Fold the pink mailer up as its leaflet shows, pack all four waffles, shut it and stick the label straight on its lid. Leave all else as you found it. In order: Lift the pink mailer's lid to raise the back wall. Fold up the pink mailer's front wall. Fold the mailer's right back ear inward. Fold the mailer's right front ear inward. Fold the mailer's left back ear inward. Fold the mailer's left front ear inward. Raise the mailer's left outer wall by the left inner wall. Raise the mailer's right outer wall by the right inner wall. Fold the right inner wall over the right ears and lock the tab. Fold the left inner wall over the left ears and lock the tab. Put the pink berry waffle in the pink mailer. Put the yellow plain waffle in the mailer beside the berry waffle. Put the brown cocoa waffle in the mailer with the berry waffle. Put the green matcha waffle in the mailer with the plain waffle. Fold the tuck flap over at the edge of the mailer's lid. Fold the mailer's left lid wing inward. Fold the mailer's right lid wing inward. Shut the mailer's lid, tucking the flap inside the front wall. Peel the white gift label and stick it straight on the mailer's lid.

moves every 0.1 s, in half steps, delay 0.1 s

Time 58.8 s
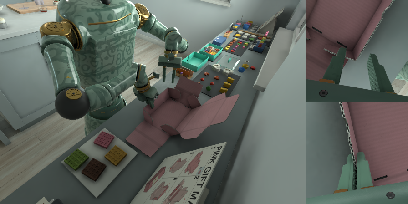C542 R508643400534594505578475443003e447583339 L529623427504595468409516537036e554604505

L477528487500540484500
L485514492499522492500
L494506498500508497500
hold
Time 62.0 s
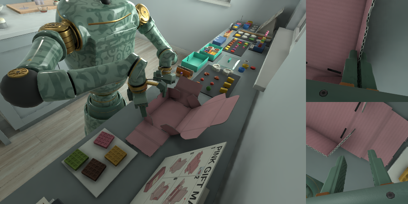C542 R498622371517598504512502401036e427564331 L525641420504594466422525558003e540622502

R488500428522564514500 L505494507487500512500
R485508426521564513500 L503494505487500512500
R481518425520564507500 L503492505487498512500
R484532443524550500500 L502494504489498509500
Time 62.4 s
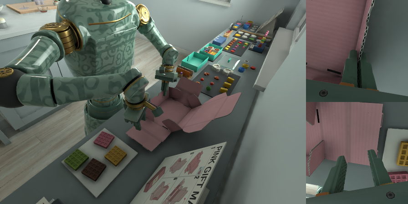C542 R495624354511598515459518410036e420564330 L526640422497590457421524556003e538624508

R491546468530530487500 L500496503
R501554490530512481500
R506554502526504480500
R512544516522502482500
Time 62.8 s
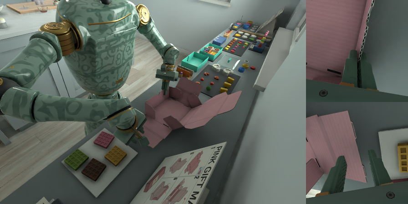C542 R494634348523592533445540427036e410571330 L526639422495589454420524555003e537625511

R522524530517500483500
R520510529513500488500 L499502499503500497500
R512502516 L498510496511500491500
L495514493518500486500
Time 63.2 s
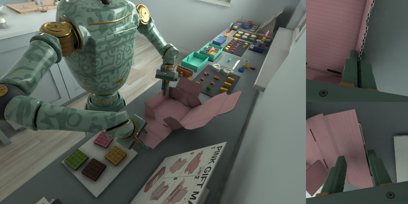C542 R497639353532584543449554433036e409576330 L526639422496589456420524555003e537625511

L494518492519502487500e507494458
R503488505 L494516495514502491500
R508468515
R516452525501498499500 L497508500503500500500
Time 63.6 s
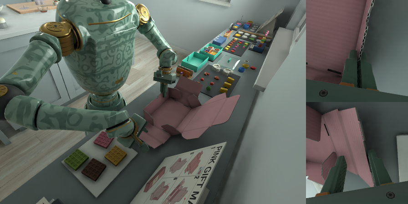C542 R498637354533584543449554433036e409576330 L526641420505594465422525557003e539623503

R523446531
R528450538
R531456543e534478498
R534462546
